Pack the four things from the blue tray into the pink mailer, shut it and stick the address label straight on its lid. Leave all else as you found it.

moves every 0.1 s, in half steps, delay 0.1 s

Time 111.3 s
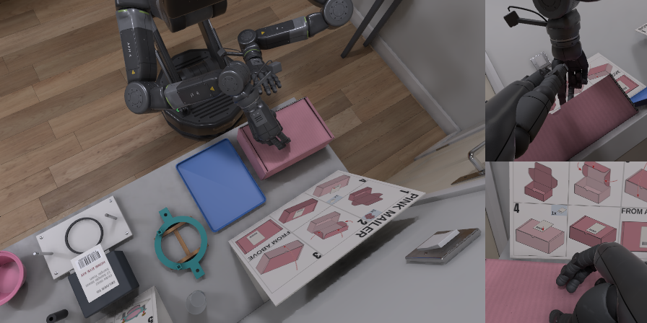C571 R548686334558581503525486404029t514525625i524569625m506569625r490541566l478539560e446693362 L533704371517550415490587549029t556396575i527357597m504347602r482355597l460377585e595676441

R431442482475504506500t501500500 L503496507503502499500
R414458471475504506500 L508494510506504499500
R401474461478504505500 L518490516508506498500e527466522
R396484455481504504500 L531486522510510495500
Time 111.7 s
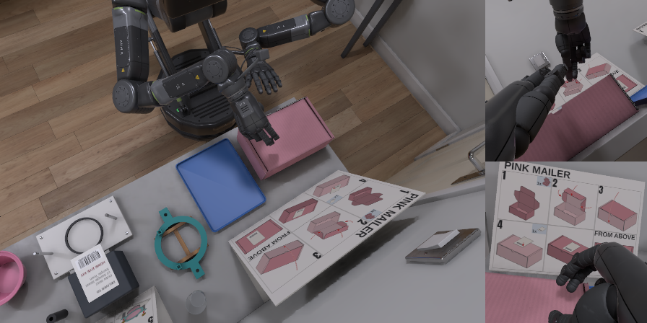C571 R535676330555583488523472407030t515524624i524569625m506569625r490541566l478539560e437689360 L534703372516551416491586551029t556396575i527357597m504347602r482355597l460377585e597675443

R394490454480502506500e391486507 L538482526513514494500
R396490455480502506500e390482513 L541482528515516495500
R396490455481504504500e391480523 L545480531518516495500
R396490455481504504500e393476531 L548478528520518494500e542440598
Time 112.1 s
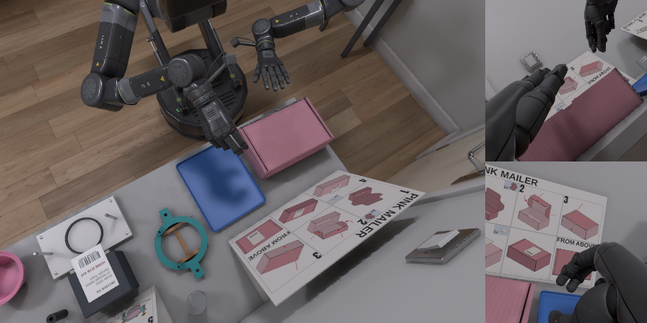C571 R513674320551582475522460411030t515524624i524569625m506569625r490541566l478539560e415686361 L541701377511558419499581558029t556396575i527357597m504347602r482355597l460377585e606664453

R394490454480504506500 L549478519520518494500e535450605
R395492453480504506500 L553480510518518495500e526450597
R396492451479504503500 L554480501518518495500e518448584
R398498447479504503500 L557484496520518494500e510458575
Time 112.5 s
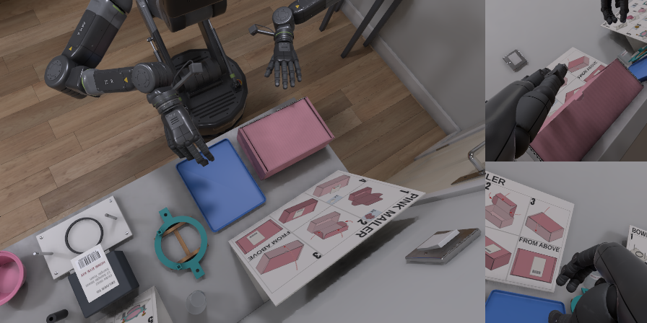C571 R491672310547580463521448417030t515524624i524569625m506569625r490541566l478539560e394680369 L550697381504568427511572568029t556396575i527357597m504347602r482355597l460377585e613652472

R402500442478504505500 L556484490520518494500e505464563
R405506437480504506500 L555482488519518493500e499458542
R409508435480504506500 L555482485518518495500
R410510433478504505500 L555486485518518495500
